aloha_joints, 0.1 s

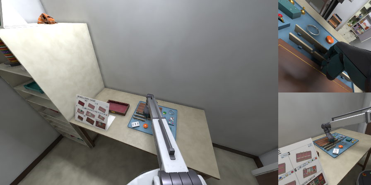R joints 11 73 313 13 -108 -159, 694 -99 16, 0 0 -100, -85 53 0, 0, tips 18 39 103, 20 53 102, 6 33 78, -8 29 71, -16 30 62. Torso joints 703. Base. Camera 38 152 934, 76 -17 -63, -22 -98 0
[0.193, 1.281, 0.313, 0.227, -1.886, -2.777, 0.00, 0.018, 0.039, 0.103, 0.020, 0.053, 0.102, 0.006, 0.033, 0.078, -0.008, 0.029, 0.071, -0.016, 0.030, 0.062, 0.703, 0.000, 0.000, 0.000]

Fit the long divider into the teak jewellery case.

[0.192, 1.285, 0.312, 0.227, -1.890, -2.777, 0.00, 0.020, 0.055, 0.093, 0.023, 0.040, 0.092, 0.006, 0.032, 0.074, -0.008, 0.028, 0.067, -0.016, 0.030, 0.060, 0.703, 0.000, 0.000, 0.000]
